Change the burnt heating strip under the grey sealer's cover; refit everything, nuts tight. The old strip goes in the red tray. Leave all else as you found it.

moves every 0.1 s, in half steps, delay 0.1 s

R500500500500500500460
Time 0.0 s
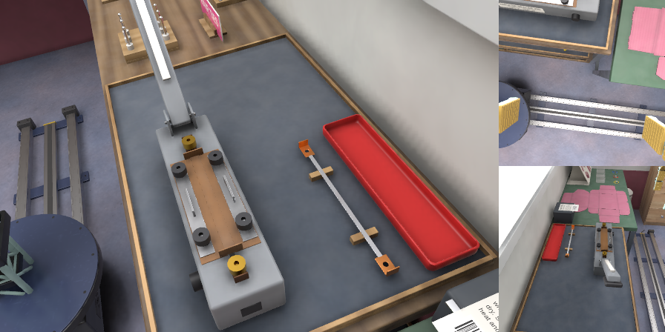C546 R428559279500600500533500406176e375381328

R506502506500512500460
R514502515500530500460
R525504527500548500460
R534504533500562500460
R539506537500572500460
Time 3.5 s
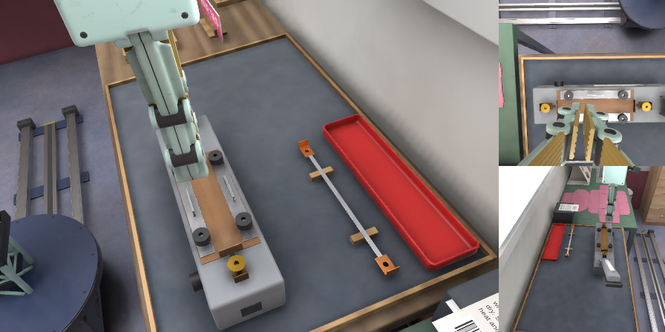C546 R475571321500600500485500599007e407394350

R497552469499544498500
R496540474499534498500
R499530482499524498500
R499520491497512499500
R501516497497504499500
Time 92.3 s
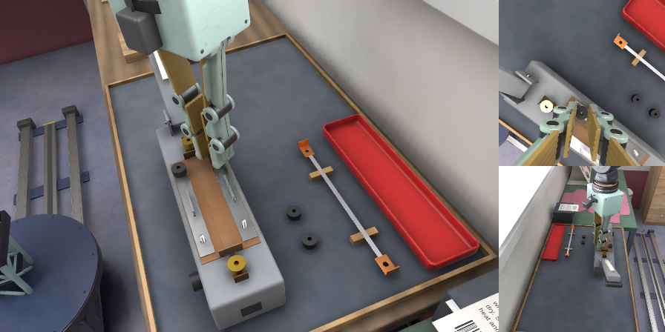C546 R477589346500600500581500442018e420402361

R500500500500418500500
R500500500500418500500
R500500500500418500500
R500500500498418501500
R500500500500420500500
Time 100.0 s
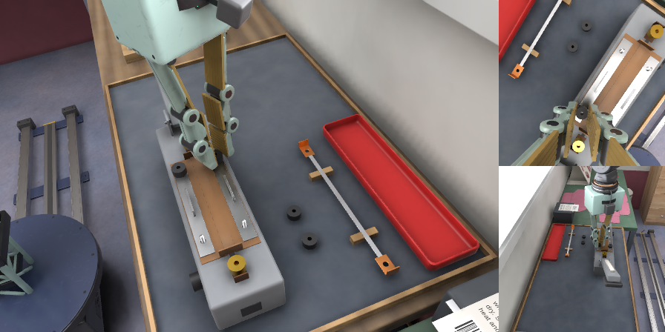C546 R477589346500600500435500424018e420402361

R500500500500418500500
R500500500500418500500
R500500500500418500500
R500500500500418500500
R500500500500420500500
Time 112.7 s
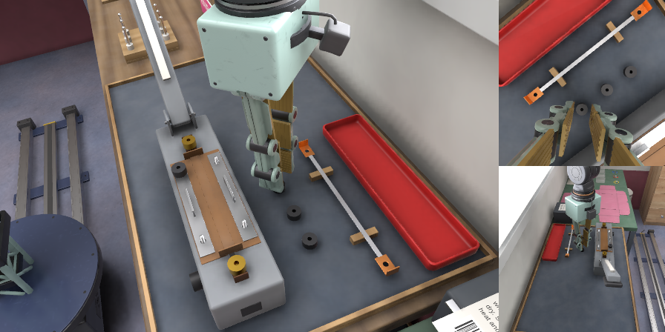C546 R497600345500600500452500412027e434418360

R500452500500572500500
R500450500501578502500
R497450499501580502500
R490456499500580500500
R485464498500580500500
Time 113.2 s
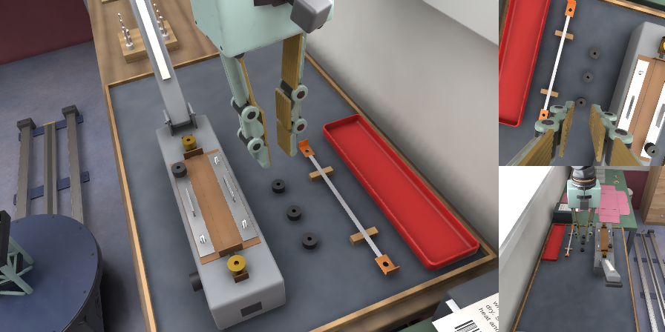C546 R497588345500600500408500461027e428410362

R477474497500580500500
R467482496501580502500
R458488497501580502500
R454494493500580500500
R449500493501580502500
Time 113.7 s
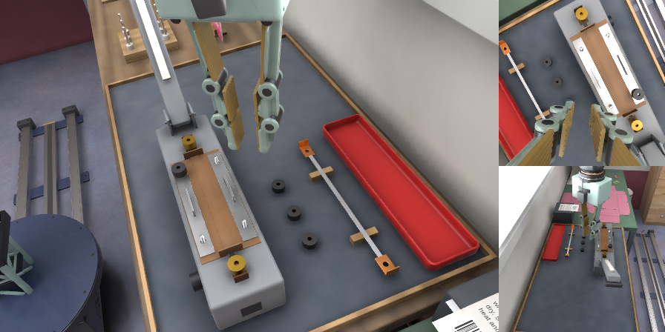C546 R489582344500600500406501534027e421403362

R447498494501580502500
R447498494501580502500
R447500494501580502500
R447500494501580502500
R447500494499578503500
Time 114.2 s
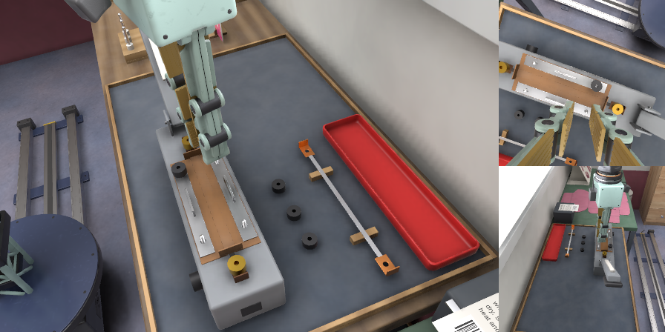C546 R475582343501600500454500589027e415398360

R452500494499570503500
R460502496499560503500
R475506497501540502500
R488512500501520502500
R497510499
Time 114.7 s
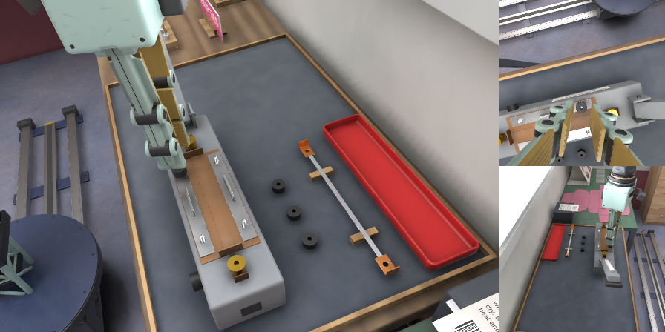C546 R465583342501600500505500600027e411394358

hold
hold
hold
hold
R500512500
R500524500
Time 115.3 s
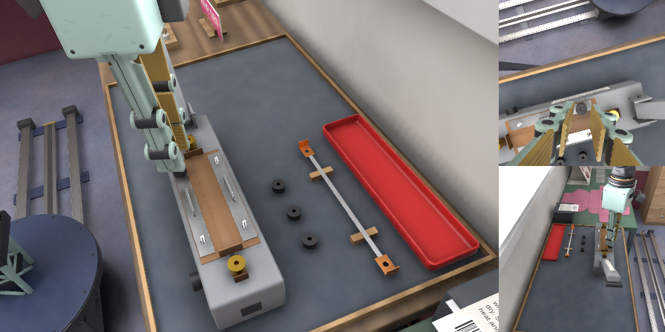C546 R465584342500600500506500600027e412395358

R500528500
R500520500
R500512500
hold
hold
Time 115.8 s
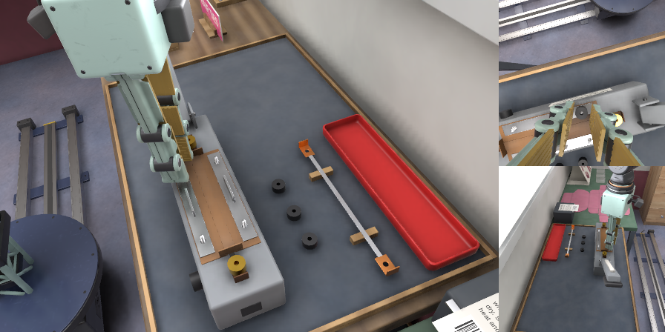C546 R465589342500600500506500600027e415399357

R500498500500500500473
hold
hold
hold
hold
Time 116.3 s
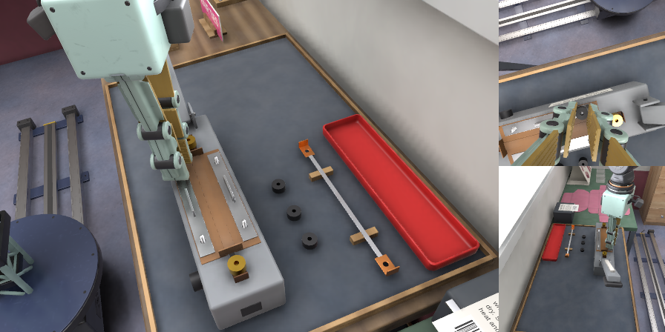C546 R465589341500600500506500600018e415398357

hold
R500500500500466500500
R500500500500432500500
R500500500500416500500
R500500500500416500500
R500500500500418500500
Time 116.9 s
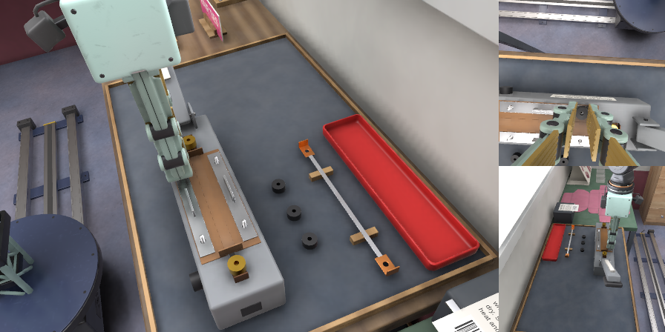C546 R465589341500600500466500594018e415398357

R500500500500418500500
R500500500500416500500
R500500500500416500500
R500500500500418500500
R500500500500418500500
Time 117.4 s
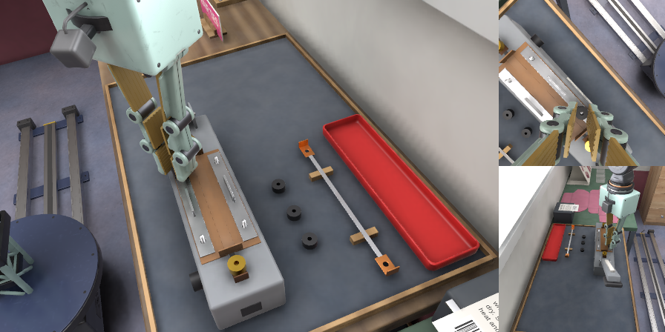C546 R465589341500600500410500544018e415399357

R500500500500418500500
R500500500500418500500
R500500500500416500500
R500500500500416500500
R500500500500418500500
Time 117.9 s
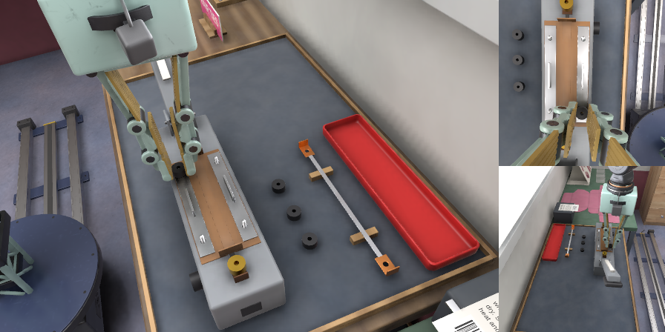C546 R465589341500600500405500470018e415398357

R500500500500418500500
R500500500500416500500
R500500500500416500500
R500500500500418500500
R500500500500418500500
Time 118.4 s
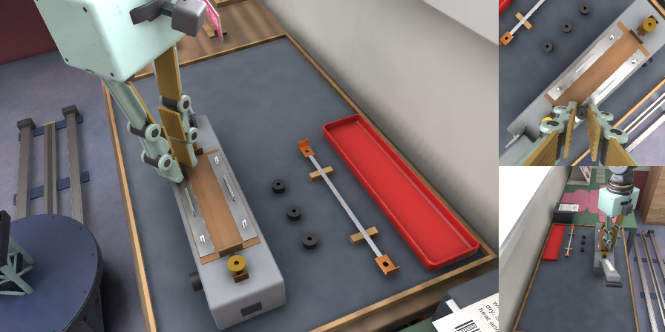C546 R465589341500600500453500412018e415398357

R500500500500416500500
R500500500500416500500
R500500500500418500500
R500500500500418500500
R500500500500416500500
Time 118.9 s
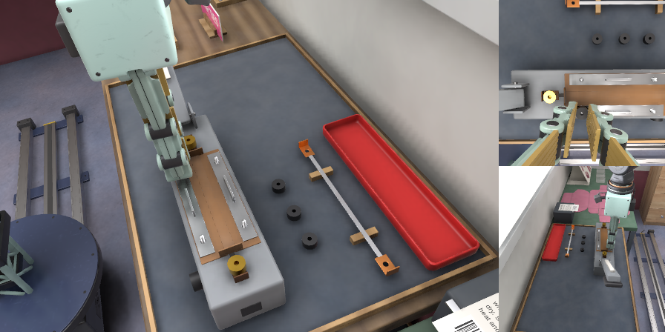C546 R465589342500600500527500404018e415398357

R500500500500418500500
R500500500500418500500
R500500500500418500500
R500500500500416500500
R500500500500416500500
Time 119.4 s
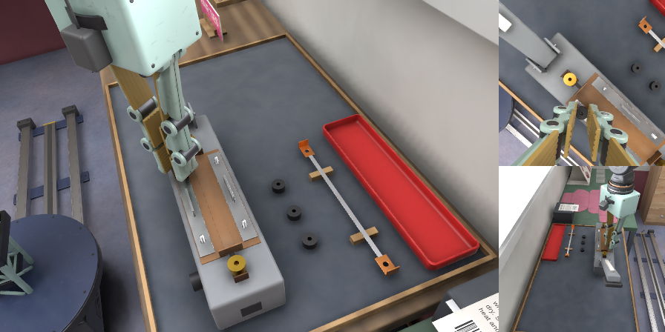C546 R465589342500600500582500443018e415398357

R500500500500418500500
R500500500500418500500
R500500500500416500500
R500500500500418500500
R500500500500418500500
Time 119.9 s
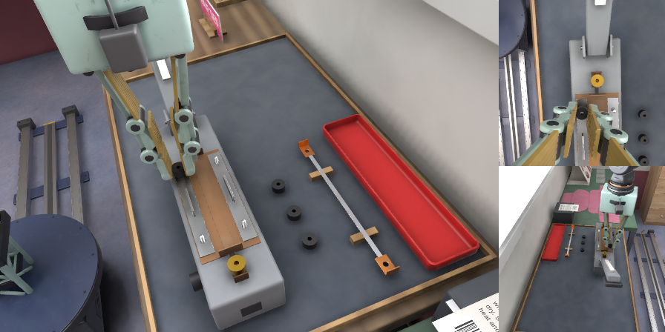C546 R465589342500600500597500524018e415398357

R500500500500416500500
R500500500500416500500
R500500500500428500510
R500500500500458500500
hold
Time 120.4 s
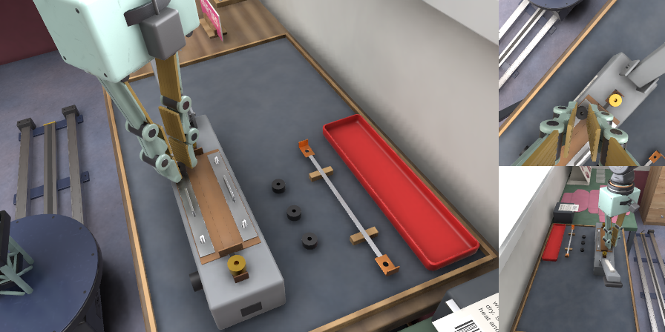C546 R465589342500600500555500583018e415398357

hold
hold
hold
R500500500500510500500
R500500500500540500500
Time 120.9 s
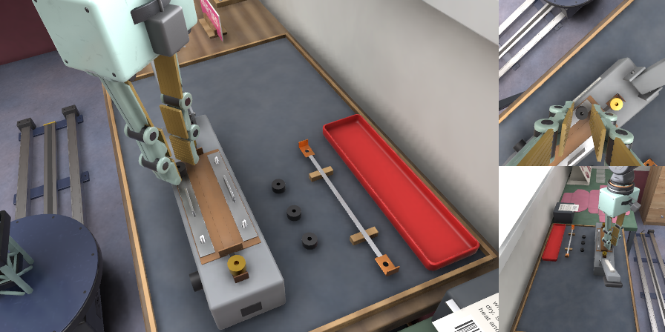C546 R465589342500600500551500586028e415398357

R500500500500568500500
R500500500500580500500
R500500500500582500500
R500500500500582500500
R500500500500582500500
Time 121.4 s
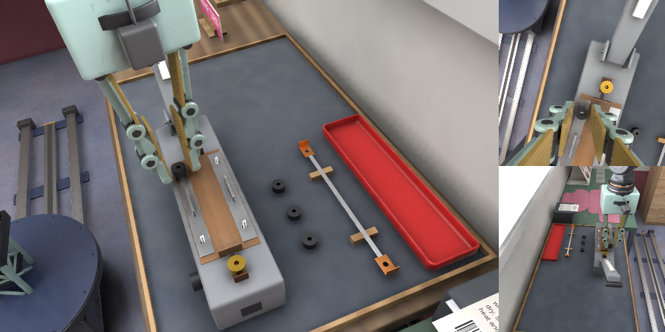C546 R465589342500600500592500539028e415398357

R500500500500582500500
R500500500500582500500
R500500500500582500500
R500500500500582500500
R500500500500580500500
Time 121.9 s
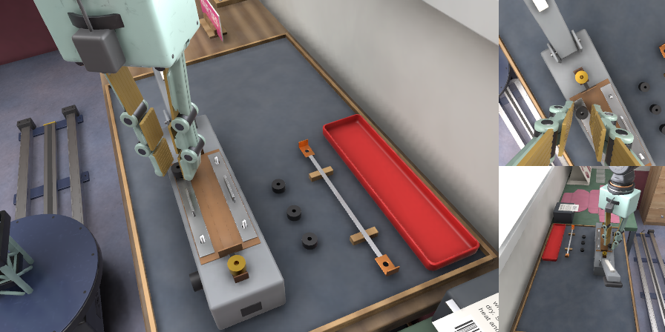C546 R465589342500600500594500465028e415398357

R500500500500580500500
R500500500501582502500
R500500500501582502500
R502500499500582500500
R500500500500580500500
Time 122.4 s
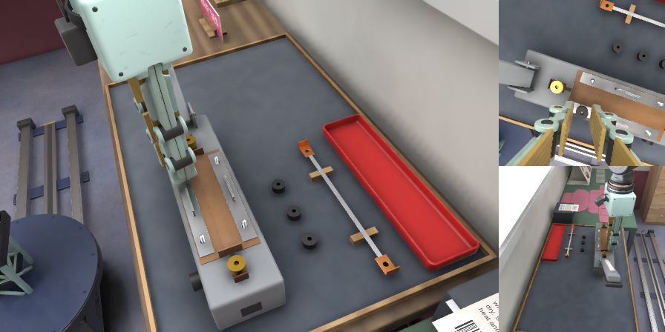C546 R465589341500600500544500410028e415398357

R500500500500580500500
R500500500500582500500
R500500500500582500500
R500500500500582500500
R500500500500582500500
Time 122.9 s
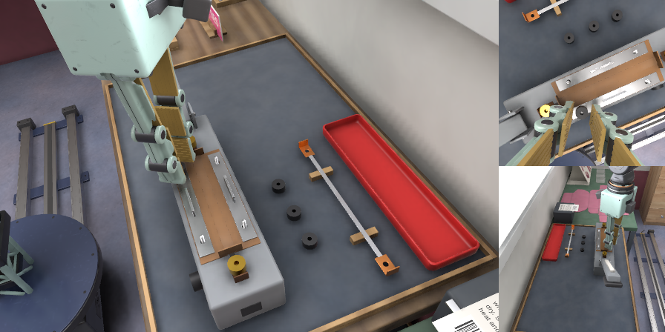C546 R465589341500600500470500404028e415398357

R500500500500580500500
R500500500500580500500
R500500500500582500500
R501500502500582500500
R501500502500580500500
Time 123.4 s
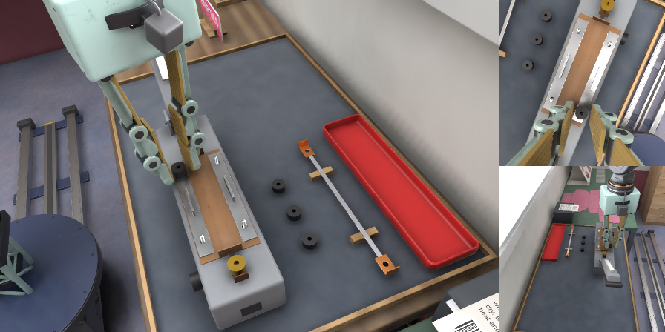C546 R465589341500600500413500451028e415398357

R500500500500580500500
R499500498500582500500
R500500500500582500500
R500500500500582500500
R500500500500580500500
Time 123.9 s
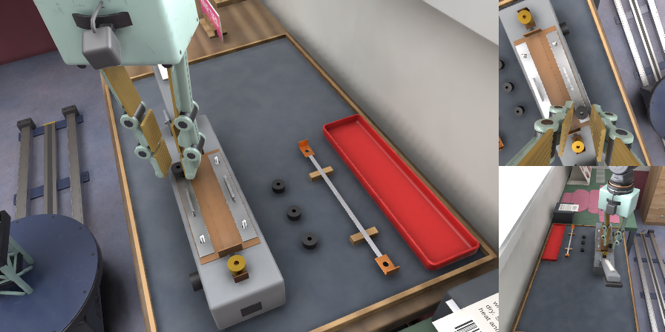C546 R465589342500600500403500524028e415398357

R500500500500580500500
R500500500500582500500
R500500500500582500500
R500500500500582500500
R500500500500580500500
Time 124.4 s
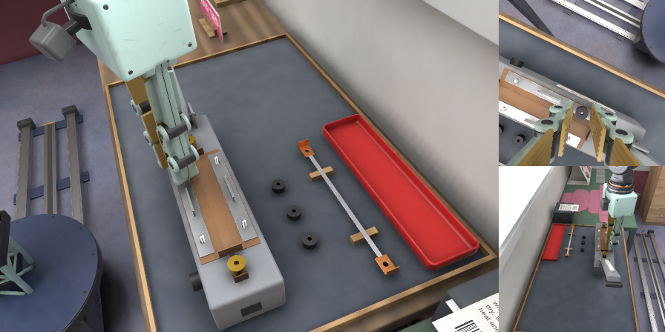C546 R465589341500600500445500584028e415398357

R500500500500554500500
hold
hold
R500500500500500500472
hold
hold
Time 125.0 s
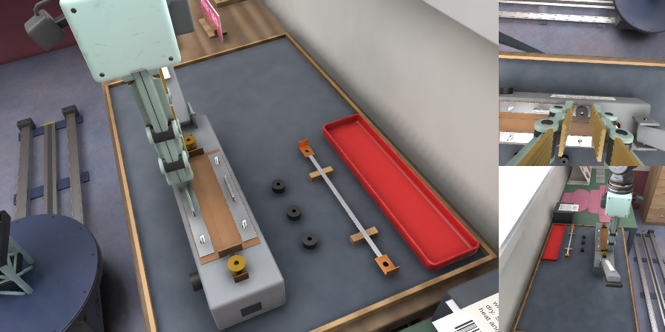C546 R465589341500600500475500597028e415398357

hold
hold
hold
hold
hold
R500500500500466500500
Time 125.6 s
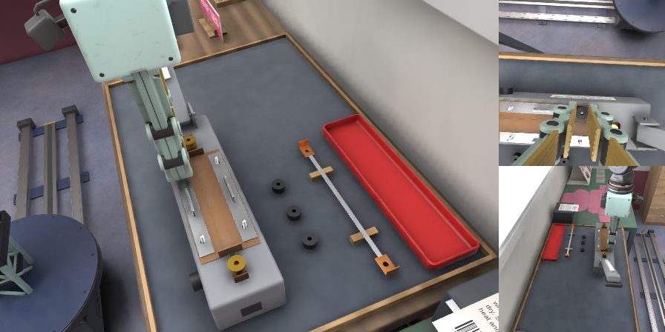C546 R465589341500600500475500597018e415398357

R500500500500432500500
R500500500500418500500
R500500500500418500500
R500500500500418500500
R500500500500420500500
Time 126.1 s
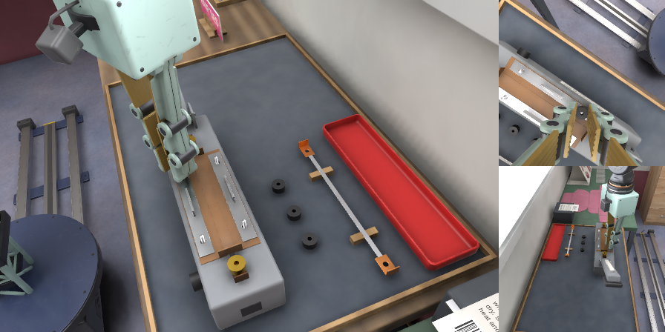C546 R465589341500600500423500564018e415398357

R500500500500420500500
R500500500500418500500
R500500500500418500500
R500500500500418500500
R500500500500418500500
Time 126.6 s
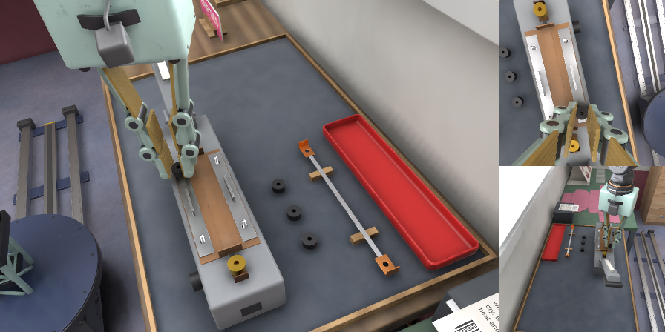C546 R465589341500600500400500494018e415398357

R500500500500420500500
R500500500500420500500
R500500500500418500500
R500500500500418500500
R500500500500418500500
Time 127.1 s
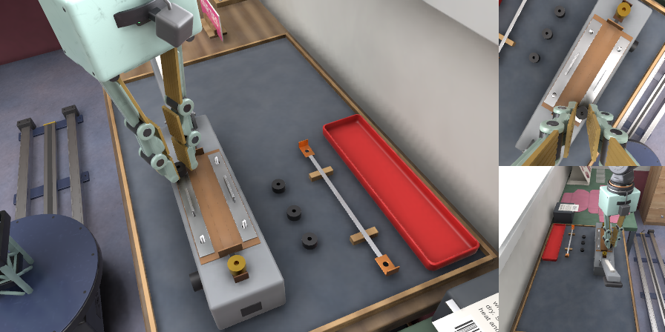C546 R465589341500600500432500427018e415398357

R500500500500418500500
R500500500500420500500
R500500500500420500500
R500500500500418500500
R500500500500418500500
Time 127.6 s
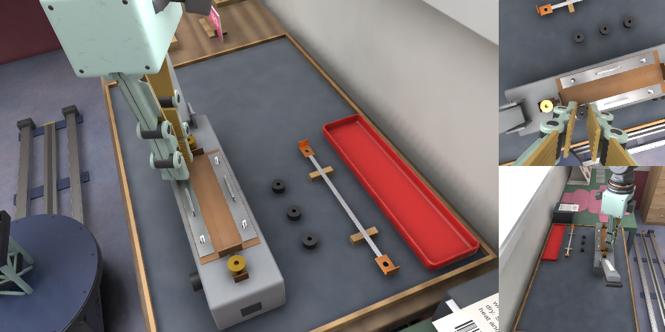C546 R465589341500600500500500400018e415398357

R500500500500418500500
R500500500500418500500
R500500500500418500500
R500500500500418500500
R500500500500420500500
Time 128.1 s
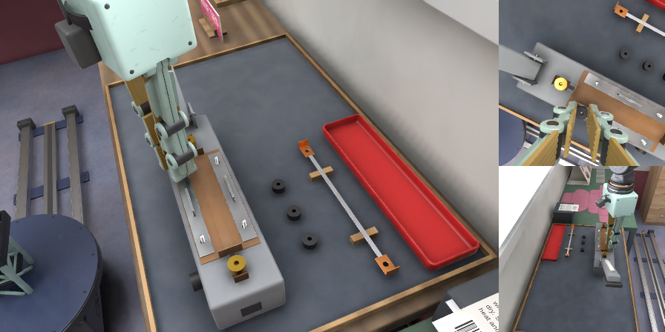C546 R465589341500600500569500427018e415398357

R500500500500420500500
R500500500500418500500
R500500500500418500500
R500500500500418500500
R500500500500418500500
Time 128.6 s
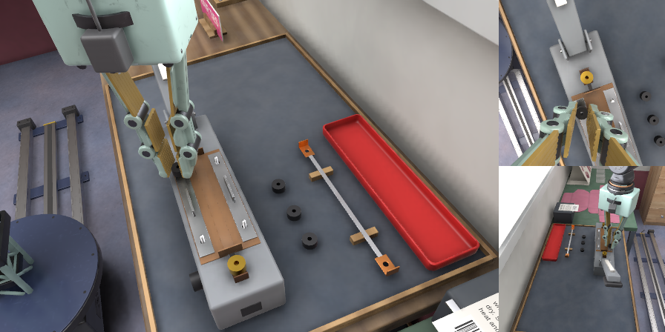C546 R465589342500600500600500494018e415398357

R500500500500420500500
R500500500500420500500
R500500500500418500500
R500500500500418500500
R500500500500418500510
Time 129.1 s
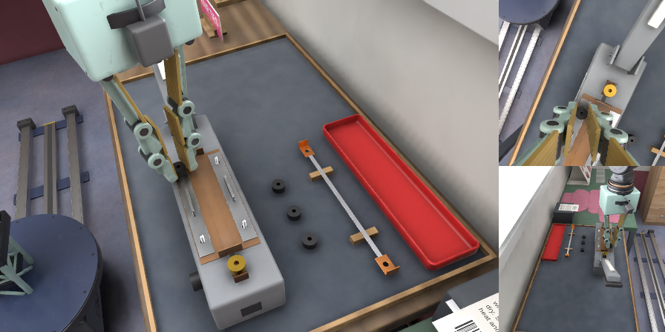C546 R465589341500600500581500558018e415398357

R500500500500440500500
R500500500500472500500
hold
hold
R500500500500522500500
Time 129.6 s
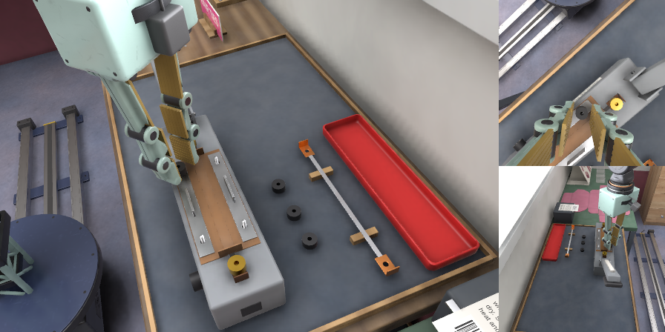C546 R465589341500600500550500587028e415398357

R500500500500554500500
R500500500500576500500
R500500500500582500500
R500500500500582500500
R500500500500582500500
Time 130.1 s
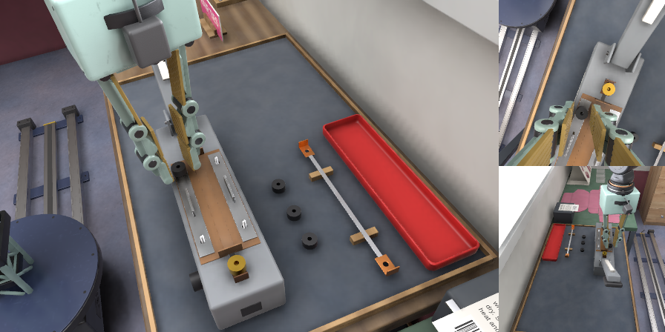C546 R465589342500600500588500547028e415398357

R500500500500582500500
R500500500500582500500
R500500500500580500500
R500500500500580500500
R500500500500582500500
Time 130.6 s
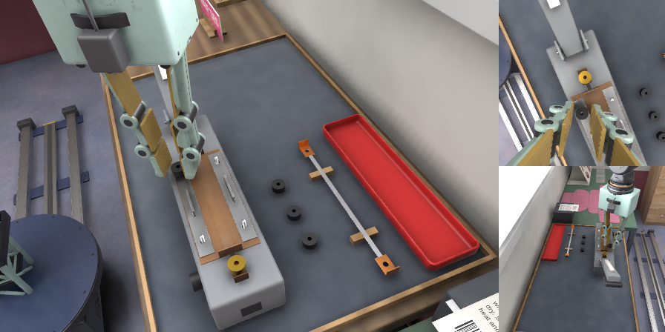C546 R465589342500600500597500474028e415398357

R500500500500582500500
R500500500500582500500
R500500500500580500500
R500500500500580500500
R500500500500582500500
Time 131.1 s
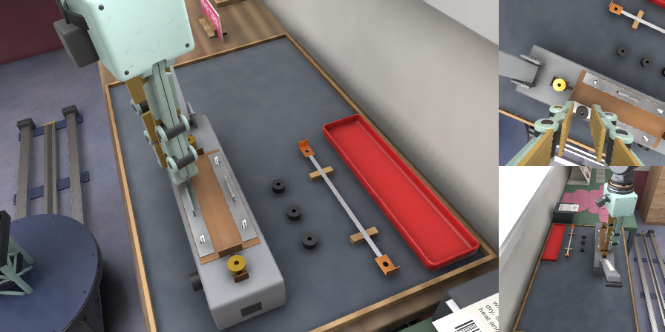C546 R465589341500600500552500415028e415398357

R500500500500582500500
R500500500500582500500
R500500500500582500500
R500500500501580502500
R500500500501580502500
